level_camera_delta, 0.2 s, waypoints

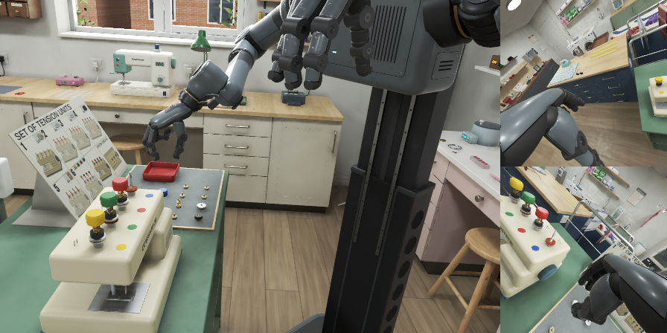R -194 370 908, -3 100 -1, -96 -4 -29, 34, tips 17 21 124, 26 72 125, 6 72 125, -13 40 67. L 83 55 393, 0 100 0, 78 0 62, 96, tips 17 13 122, 29 -106 123, 6 -107 125, -18 -107 121. Camera 597, 2 40 92, 100 -6 0

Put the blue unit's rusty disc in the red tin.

R474465464500500500500t500500500i500500500m500500500r500500500 L500500500500500500500
